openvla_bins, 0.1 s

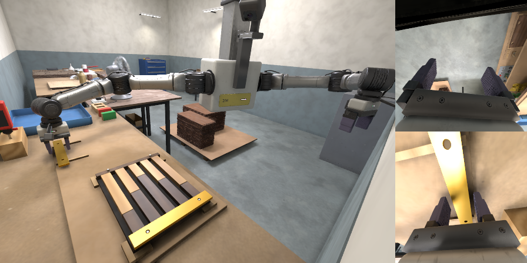R -583 68 744, -5 91 41, -76 23 -61, 50. L 591 -19 666, -5 91 41, -92 12 -37, 94. Base. Camera 436, 5 -91 -41

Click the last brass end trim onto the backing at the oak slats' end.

128 128 128 128 128 128 136 128 128 128 128 128 128 255 128 128 128
